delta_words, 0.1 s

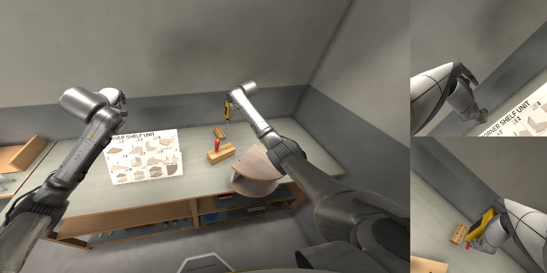R 142 505 728, -2 100 5, -32 -5 95, 35, tips 14 23 134, 25 74 135, 7 75 135, -11 71 131. L -352 340 506, -20 89 40, 5 42 -91, 42, tips 12 -11 131, 16 -91 132, 7 -47 80, -11 -44 71. Base. Head -9 45. Camera 812, 0 70 71, 100 0 0

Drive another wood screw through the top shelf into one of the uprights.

R left 1 down 4 away 6 tipaway 0 close 15t500549479i497471489m498484494r501492498 L left 1 down 4 away 7 tipaway 0 open 1t500500500i499500500m500499500r500500500 B479500500
